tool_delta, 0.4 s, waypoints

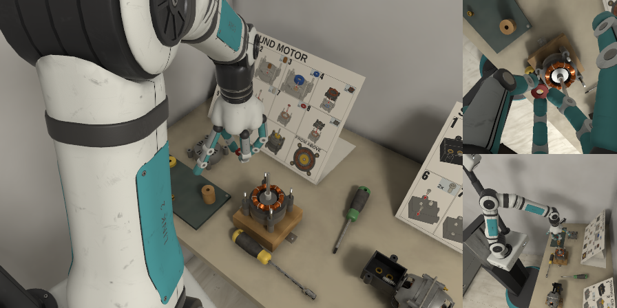R -17 592 571, 0 100 1, 76 1 -65, 18, tips 0 -16 147, 90 -29 145, 10 14 146, -10 14 146, -98 -32 142. Base. Camera 817, -4 73 69, 100 6 0

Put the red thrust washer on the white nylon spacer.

R511565511499500499485t500507496i501500500m497495497r503495497l498499499 B500500500
